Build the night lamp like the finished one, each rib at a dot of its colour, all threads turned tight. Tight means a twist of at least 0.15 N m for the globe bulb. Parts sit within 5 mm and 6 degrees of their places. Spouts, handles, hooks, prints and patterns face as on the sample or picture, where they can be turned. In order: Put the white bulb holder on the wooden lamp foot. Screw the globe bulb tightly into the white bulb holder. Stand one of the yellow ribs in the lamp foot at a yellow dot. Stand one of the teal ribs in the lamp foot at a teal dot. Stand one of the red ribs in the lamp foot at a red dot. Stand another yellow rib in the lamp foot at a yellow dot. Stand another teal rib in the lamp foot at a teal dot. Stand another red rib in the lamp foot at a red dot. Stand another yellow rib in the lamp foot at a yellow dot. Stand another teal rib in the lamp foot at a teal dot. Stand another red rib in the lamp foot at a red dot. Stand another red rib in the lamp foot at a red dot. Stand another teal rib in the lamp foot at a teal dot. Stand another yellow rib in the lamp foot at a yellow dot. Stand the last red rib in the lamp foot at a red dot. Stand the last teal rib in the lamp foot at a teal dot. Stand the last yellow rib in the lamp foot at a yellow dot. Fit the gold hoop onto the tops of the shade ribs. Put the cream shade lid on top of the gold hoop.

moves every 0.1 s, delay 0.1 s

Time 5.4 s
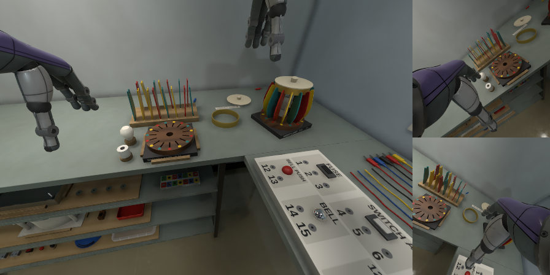C539 R527511333500600500491500600096t515488623i521606624m504606625r487607622e593497284 L446535308500600500509500400096t515512623i521394624m504394625r487393622e386516251 E495539

hold
R500498500 L500498500
R500493499e498499503 L500493500e501501505
R500486499e497495504 L500486499e502499507
R500481500e497490504 L500481500e503494507
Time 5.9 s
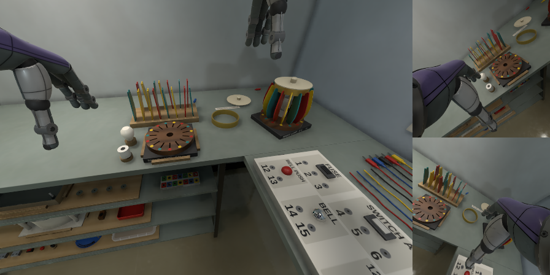C539 R527510333500600500491500600096t515488623i521606624m504606625r487607622e592498285 L446534309500600500509500400096t515512623i521394624m504394625r487393622e386517253 E495539

R500477500501500500500e496485502 L500477500e504489507
R500475499e496483501 L500475500501500500500e504487506
R500476499e496482501 L500476499e504486504
R500476500e497480500 L500477499e504484503
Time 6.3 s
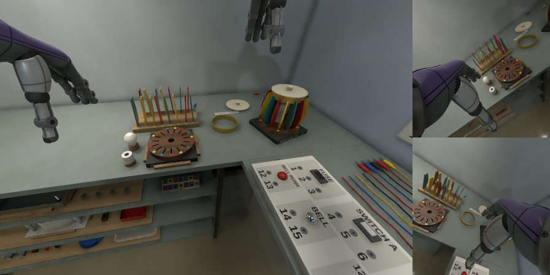C539 R527508334500600501491499600096t515488623i521606624m504606625r487607622e590501287 L445532310500600501509501400096t515512623i521394624m504394625r487393622e387522257 E495539

R500477500e497479499 L500477500e503482502
R500479499e498480498 L500479500e503483501
R500480499e499481498 L500480500e503484501
R500478500e498480498 L500478500e503482501
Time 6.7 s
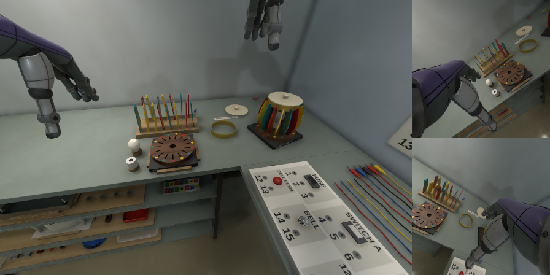C539 R527508336500600501491499600096t515488623i521606624m504606625r487607622e589502289 L445532312500600501509501400096t515512623i521394624m504394625r487393622e388524260 E495539

R500478500e498480497 L500478500e503482500
R500480500e499481497 L500480500e503484500
R500480500e499480497 L500480500e503483499
R500478500e499478496 L500479500e503481497
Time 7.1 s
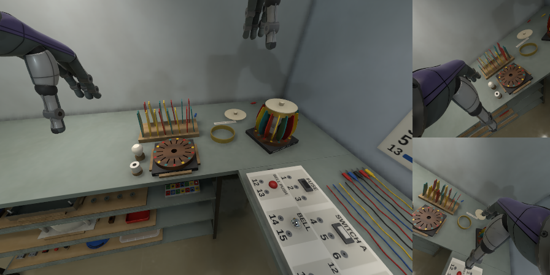C539 R527508339500600501491499600096t515488623i521606624m504606625r487607622e588503291 L445532315500600501509501400096t515512623i521394624m504394625r487393622e390526264 E495539

R500479500e499478495 L500479500e503481497
R500481500e499479495 L500481500e504483497
R500486501e500481494 L500485501e504485495
R500494502e500488495 L500493501e503492496
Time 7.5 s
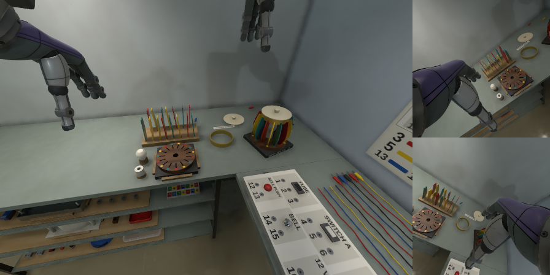C539 R526510344500600501491499600096t515488623i521606624m504606625r487607622e587504294 L445535320500600501509501400096t515512623i521394624m504394625r487393622e391530267 E495539

R500501503499500500500 L500500502499500500500e503500500
L500503501e503504503
hold
R500498499
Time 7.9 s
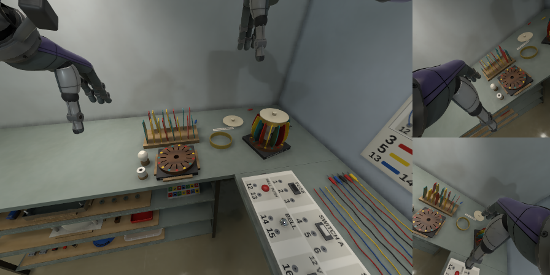C539 R526515347500600500491500600096t515488623i521606624m504606625r487607622e587505295 L444538323500600500509500400096t515512623i521394624m504394625r487393622e391532269 E495539

R500498499
hold
B501501500
B503504500
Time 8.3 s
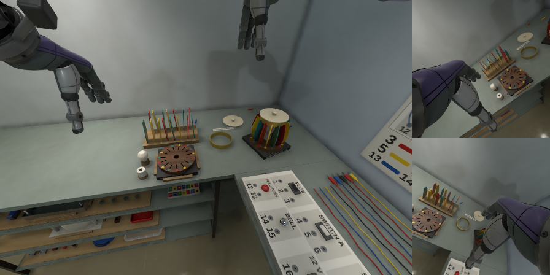C539 R526514347500600500491500600096t515488623i521606624m504606625r487607622e587505295 L444538323500600500509500400096t515512623i521394624m504394625r487393622e391532269 E495539

B504507499
B506511498
B509514498
B511517498
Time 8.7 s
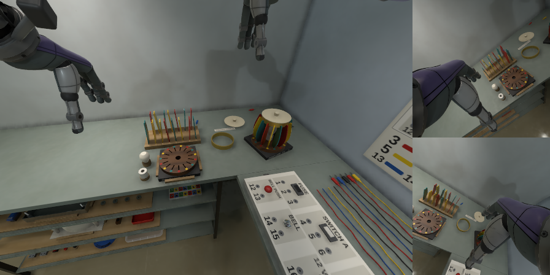C539 R526514347500600500491500600096t515488623i521606624m504606625r487607622e587505295 L444538323500600500509500400096t515512623i521394624m504394625r487393622e392532268 E495539

B512519498
B513522498
B515524498
B517526497
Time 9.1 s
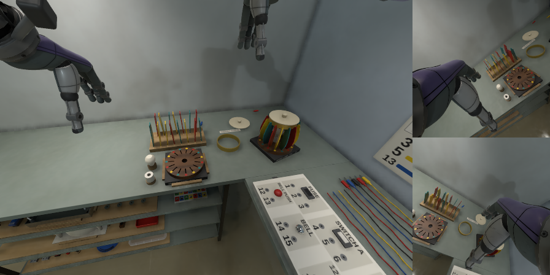C539 R526514347500600500491500600096t515488623i521606624m504606625r487607622e588505294 L444538323500600500509500400096t515512623i521394624m504394625r487393622e393532268 E495539

B519529496
B520531496
B521533497
B522535496
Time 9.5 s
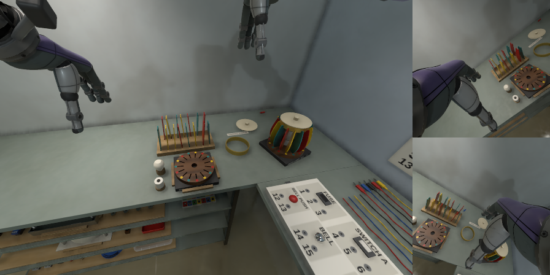C539 R526514347500600500491500600096t515488623i521606624m504606625r487607622e588505294 L444538323500600500509500400096t515512623i521394624m504394625r487393622e393532268 E495539

B522536496
B523537496
B524538496
B524538496
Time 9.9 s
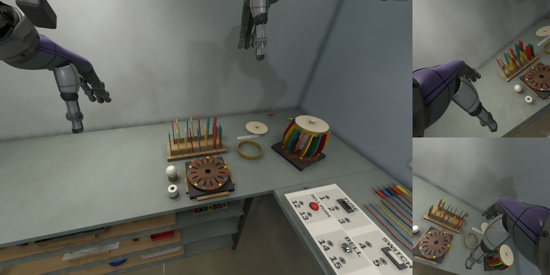C539 R526514347500600500491500600096t515488623i521606624m504606625r487607622e589505294 L444538323500600500509500400096t515512623i521394624m504394625r487393622e393532268 E495539

B525539495
B525539495
B524539496
B524538496
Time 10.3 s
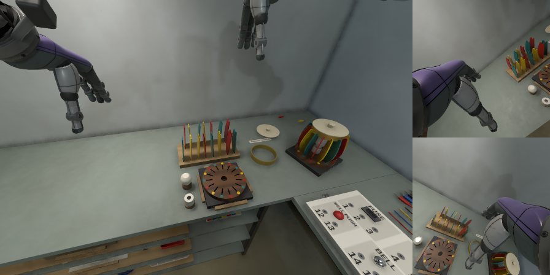C539 R526514347500600500491500600096t515488623i521606624m504606625r487607622e589505294 L444538323500600500509500400096t515512623i521394624m504394625r487393622e394532268 E495539

B524538496
B523537496
B523536496
B522535496
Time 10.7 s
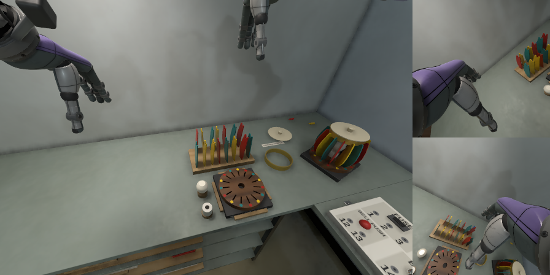C539 R526514347500600500491500600096t515488623i521606624m504606625r487607622e589505294 L444538323500600500509500400096t515512623i521394624m504394625r487393622e394532268 E495539

B521533496
B519531496
B518529497
B517527497
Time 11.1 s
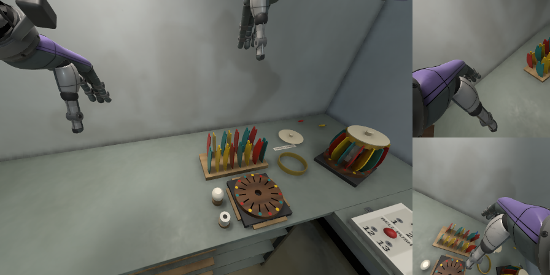C539 R526514347500600500491500600096t515488623i521606624m504606625r487607622e588505294 L444538323500600500509500400096t515512623i521394624m504394625r487393622e393532268 E495539

B516526497
B515523497
B513520498
B511517498
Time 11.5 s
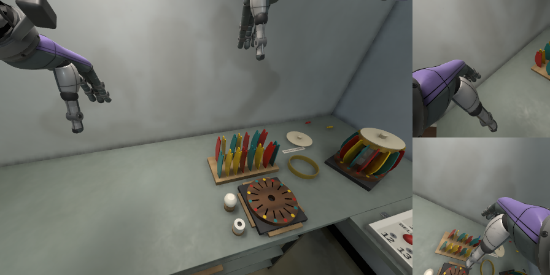C539 R526514347500600500491500600096t515488623i521606624m504606625r487607622e588505294 L444538323500600500509500400096t515512623i521394624m504394625r487393622e393532268 E495539

B509514498
B507512499
B505508499
B503505499
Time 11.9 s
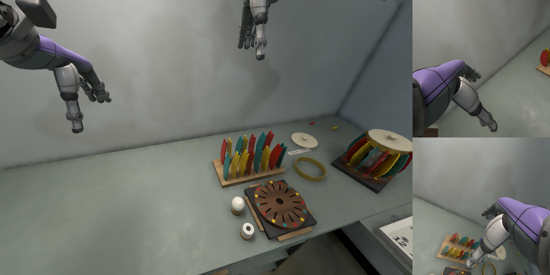C539 R526514347500600500491500600096t515488623i521606624m504606625r487607622e587505295 L444538323500600500509500400096t515512623i521394624m504394625r487393622e392532268 E495539

hold
hold
hold
hold
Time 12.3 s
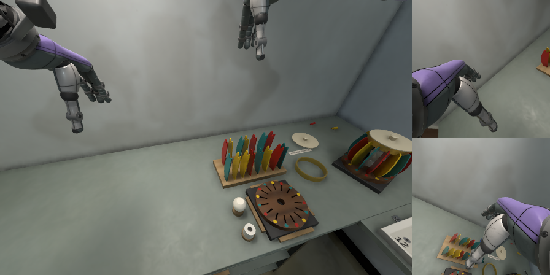C539 R526514347500600500491500600096t515488623i521606624m504606625r487607622e587505295 L444538323500600500509500400096t515512623i521394624m504394625r487393622e391532269 E495539

hold
E498501
E481506
E452514
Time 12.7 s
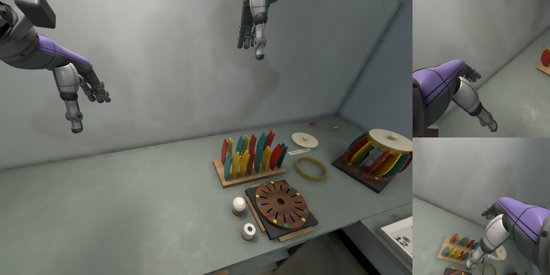C539 R525514347500600500490500600096t515488623i521606624m504606625r487607622e586505295 L444538322500600500510500400096t515512623i521394624m504394625r487393622e391532268 E494539

E419524
E395531
E391533
E407528
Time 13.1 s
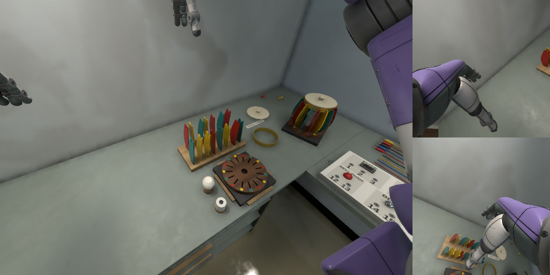C544 R485512349500600500457500590096t515488623i521606624m504606625r487607622e560503321 L416536299500600500542500409096t515512623i521394624m504394625r487393622e385530230 E475545

E440518
hold
hold
hold
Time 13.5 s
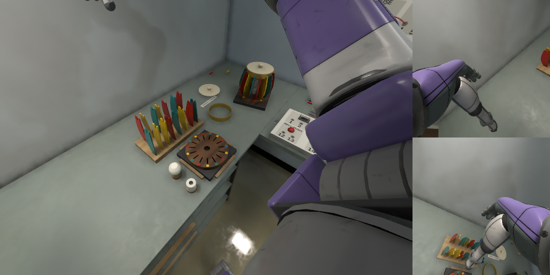C549 R454510342500600500435500576096t515488623i521606624m504606625r487607622e534501334 L401534275500600500565500424096t515512623i521394624m504394625r487393622e389529201 E460549

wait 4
Rr500499500
Ri501500500m501500500r500482501
Ri502500500r501452490
Ri502500500m502500500r502438461
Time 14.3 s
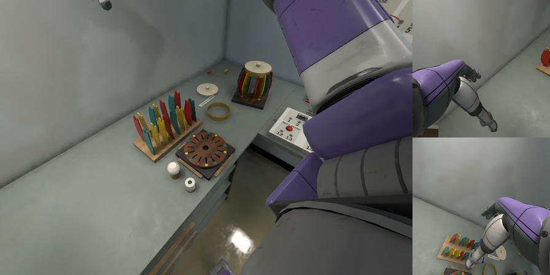C549 R454510342500600500435500576096t515488623i522605624m504606625r488595623e533501334 L401534274500600500565500424096t515512623i521394624m504394625r487393622e389529200 E459549

Rr502456449
hold
Rr501498480
hold
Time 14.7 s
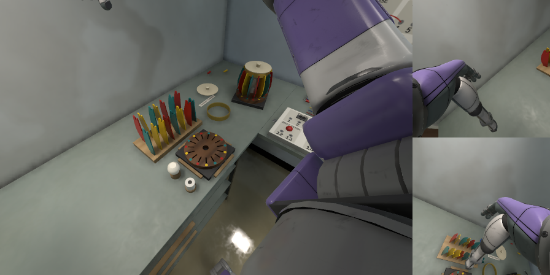C549 R454510342500600500435500576096t515488623i523606624m506606625r490540572e533501334 L401534274500600500565500424096t515512623i521394624m504394625r487393622e389529200 E459549

Rt500502501i500495501m500498500r500500496
Rt500507501i500489501m500492500r500500498 L497500497
Rt500511501i501486501m500488500 L493500494e500496487
Rt500513501i501488500m500488500 L486500488e501492477
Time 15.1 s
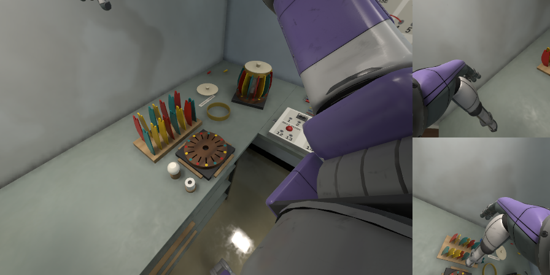C549 R454510342500600500435500576091t515493624i523597626m506601625r490540566e533501334 L400534274500600500565500424096t515512623i521394624m504394625r487393622e389529199 E459549

Rt500512500i500489500m500488500 L479500482
Rt500512500i500489500m500488500 L476500479
Rt500512500i500495500m500488500 L476500479
Rt500505500i500496500m500495500 L481500484
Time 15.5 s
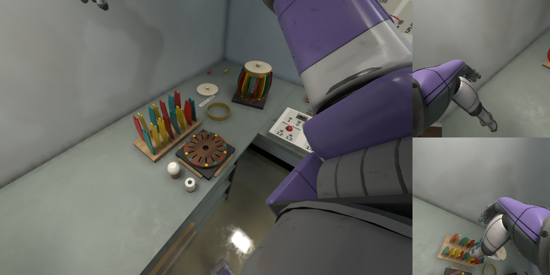C549 R454510342500600500435500576061t515508624i524582626m506585625r490540566e533501334 L391534266500600500565500424096t515512623i521394624m504394625r487393622e390527188 E459549

Rt500504500i500497500m500495500 L489500490
Rt500503500 L495500496
hold
Rt501518497i499490499m500491498r500500498
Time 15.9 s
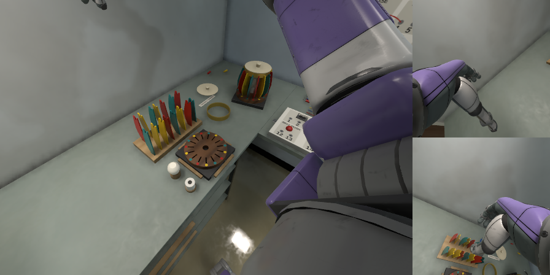C549 R454510342500600500435500576050t515514625i524579626m506579625r490540566e533501334 L387534262500600500565500424096t515512623i521394624m504394625r487393622e391528182 E459549

Rt500502500i500498500m500498500r501500500
Rt500497500i500501500m500501500r500500501
R499501499499500501500t499492501r500500501
R496506496496499502500
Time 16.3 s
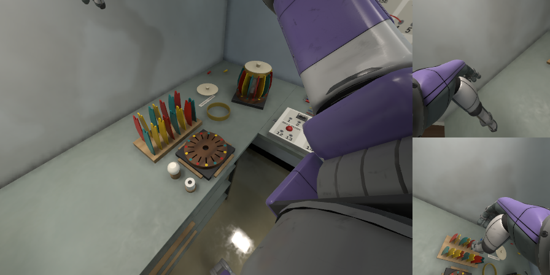C549 R454510341500600500435500576044t515518624i524577625m506577625r490540566e533501334 L387534262500600500565500424096t515512623i521394624m504394625r487393622e391528182 E459549

R491512491492499504500i500501500
R486518485486498507500e500512504 L500500500
R483521478481498509500e503516505
R482523472475499511500e504520506
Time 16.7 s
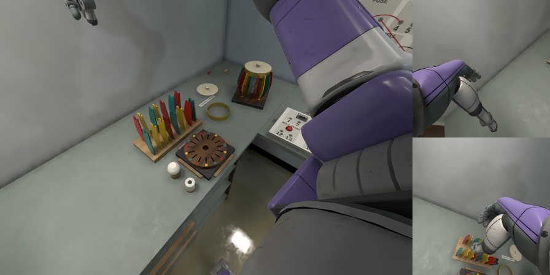C549 R448516336492598484433506574047t515516624i524578625m506578625r490540566e533505336 L387535262500600500565500424096t515512623i521394624m504394625r487393622e391528182 E459549

R481524465469501512500e506526507
R482521459462502513500e507528506
R484515456456504512500e509531505
R487507456449507510500e511536504
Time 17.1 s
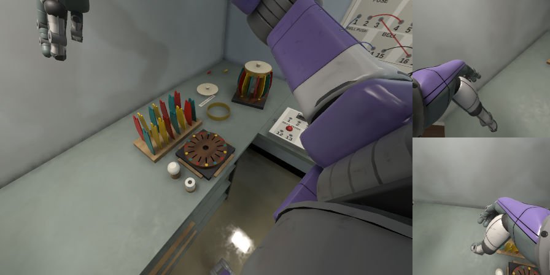C549 R440525318475576440431529566047t515516624i524578625m506578625r490540566e535516338 L387534262500600500565500424096t515512623i521394624m504394625r487393622e391528182 E459549

R490501460442510507500e512540503
R494491468436513504500e516540501
R497486481431514499500e519540498
R499483497427515495500e521540495
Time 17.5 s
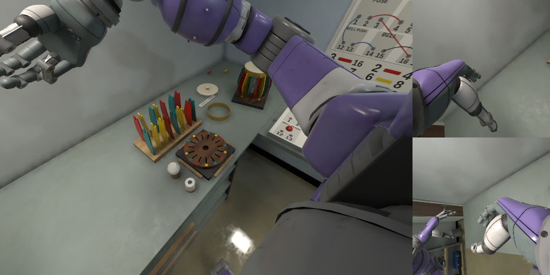C549 R435521301457502410435569532047t515516624i524578625m506578625r490540566e541531339 L387534262500600500565500424096t515512623i521394624m504394625r487393622e391528182 E459549

R499487514423517491500e523539493
R500500531420517486500e526537490
R502514543420516484500
R505531551419516482500
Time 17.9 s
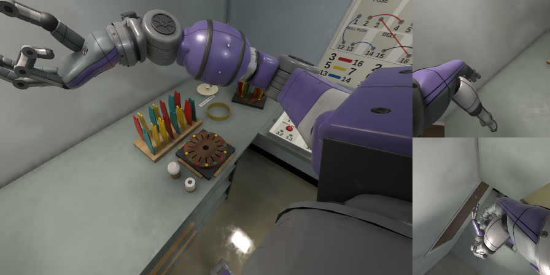C549 R434515311433432469447572456047t515516624i524578625m506578625r490540566e550547336 L387534262500600500565500424096t515512623i521394624m504394625r487393622e391528182 E459549

R508551551421516480500
R514569546422517479500
R520583536424518479500
R527592522428520479500
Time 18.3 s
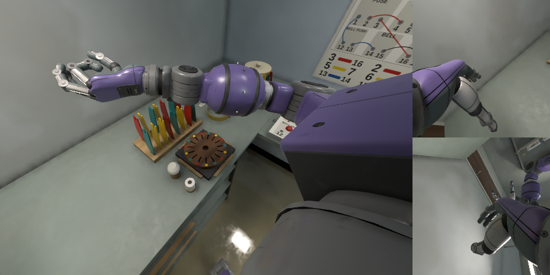C549 R438541336421474555442506419047t515516624i524578625m506578625r490540566e563558330 L387535262500600500565500424096t515512623i521394624m504394625r487393622e391528182 E459549

R534591506435520479500
R541590493439520478500
R544583481445521478500
R545571473453520478500
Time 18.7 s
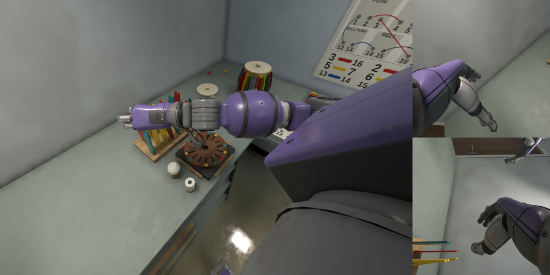C549 R455584337446559560416465459047t515516624i524578625m506578625r490540566e574563322 L387534262500600500565500424096t515512623i521394624m504394625r487393622e391528182 E459549

R547562468458519478500e517501489
R545550466464517480500e515500490
R539537467471514482500e512499492
R532526473478512485500e508498495
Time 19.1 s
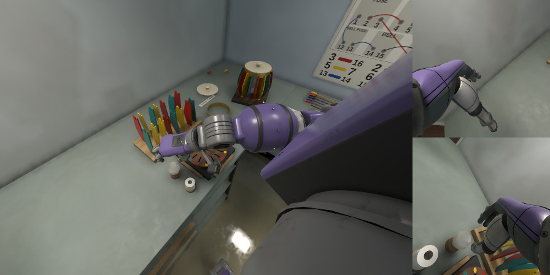C549 R476610321482596522402481502047t515516624i524578625m506578625r490540566e582564317 L387534262500600500565500424096t515512623i521394624m504394625r487393622e391528182 E459549

R526519478483509488500e506499496
R518512485489506492500
R509505492495503495500
hold
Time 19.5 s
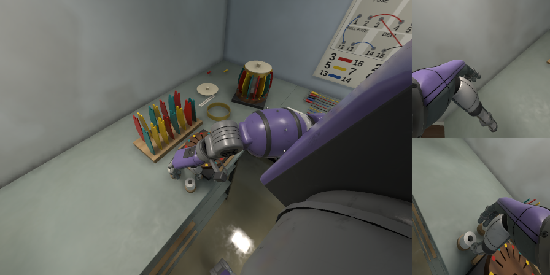C549 R487618311499600501401499516047t515516624i524578625m506578625r490540566e586563315 L387534262500600500565500424096t515512623i521394624m504394625r487393622e391528182 E459549

hold
R500504499
R502508498
R503511497
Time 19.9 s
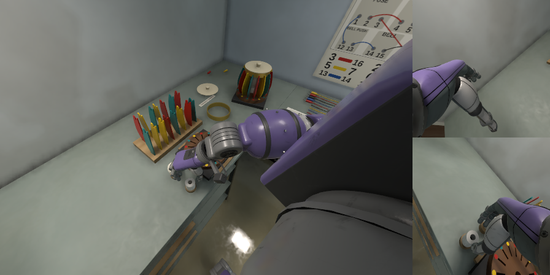C549 R488619311500600500401500516047t515516624i524578625m506578625r490540566e586563315 L387534262500600500565500424096t515512623i521394624m504394625r487393622e391528182 E459549

R502514497
R501515498
R500515500t500503500i500497500m500498500
R500512500t500505500i500495500m500495500
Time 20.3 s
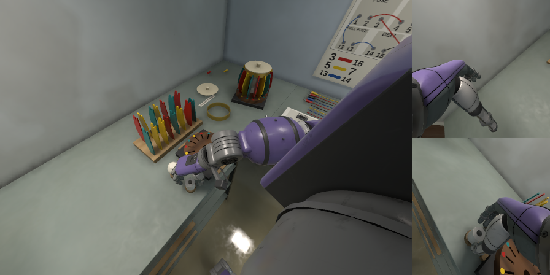C549 R488625310500600500401500516047t515516624i524578625m506578625r490540566e586565313 L387534262500600500565500424096t515512623i521394624m504394625r487393622e391528182 E459549

R500508500t500505500i500495500
R500504500t500505500i500495500m500495500
Rt500504500i500495500m500496500
Rt500504500i500495500m500496500
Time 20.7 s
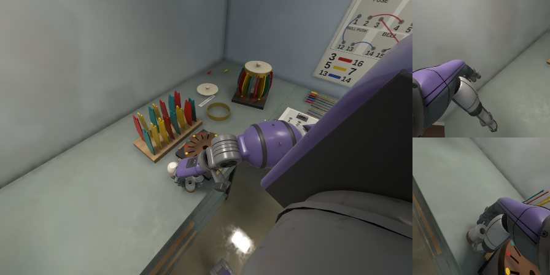C549 R488628310500600500401500516035t515521624i524572625m506572625r490540566e586567312 L387534262500600500565500424096t515512623i521394624m504394625r487393622e391528182 E459549

Rt500504500i500495500m500496500
Rt500504500i500495500m500496500
Rt500499500i500499500m500496500
Rt500499500m500495500
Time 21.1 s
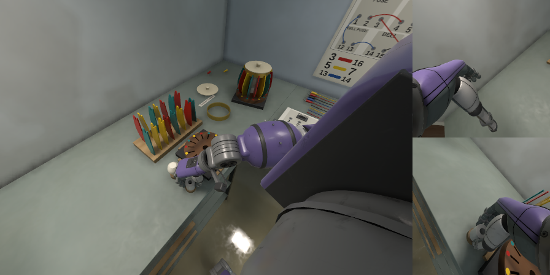C549 R488628310500600500401500516028t515524625i524567626m506568625r490540566e586567312 L387534262500600500565500424096t515512623i521394624m504394625r487393622e391528182 E459549

Rt500505499i500496499m500499500
Rt501513498i499494499m500498499r500500498
Rr500500497
Rt501512497i499494498m500496498r500500497
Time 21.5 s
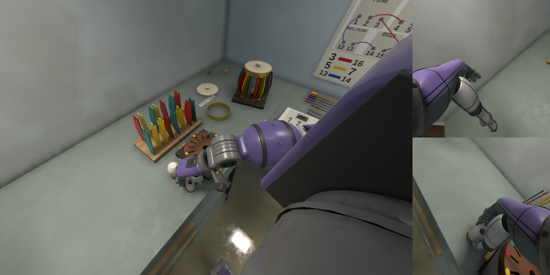C549 R488628310500600501401500516027t515525625i524567626m506567625r490540565e586567312 L387534262500600500565500424096t515512623i521394624m504394625r487393622e391528182 E459549

Rt501512497i499492498m500495498r500500497
Rr500500497
R500499500r500500497
R500496500t501513497r500500497
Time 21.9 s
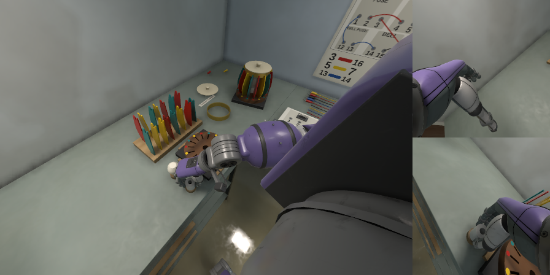C549 R488628310500600500401500516026t515525624i524567626m506567625r490540561e586567312 L387534262500600500565500424096t515512623i521394624m504394625r487393622e391528182 E459549

R500490501r500501497
R501481503499499500500i499492498m500495498
R503472508r500501498
R506463516500497500500t502514497r500501498
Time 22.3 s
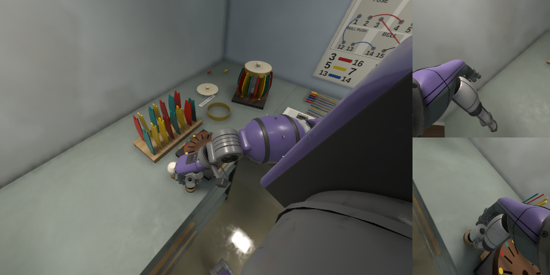C549 R489622311500600500401500515026t515525624i524567626m506567625r490541558e586564313 L387534262500600500565500424096t515512623i521394624m504394625r487393622e391528182 E459549

R509460524500495500500i499491498
R511464534500493500500t502515496m500494498r500501499
R514473540500492500500t502516496
R515484542500492500500i498491497
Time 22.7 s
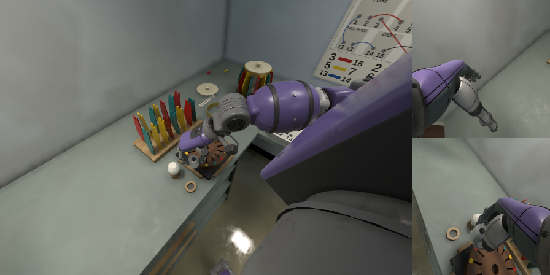C549 R493606323500600500400500507026t515525624i525567626m506567625r490542556e590549318 L387534262500600500565500424096t515512623i521394624m504394625r487393622e391528182 E459549

R515493543500492500500i498490497
R514504541499492500500
R513514536500493500500
R509521527500494500500
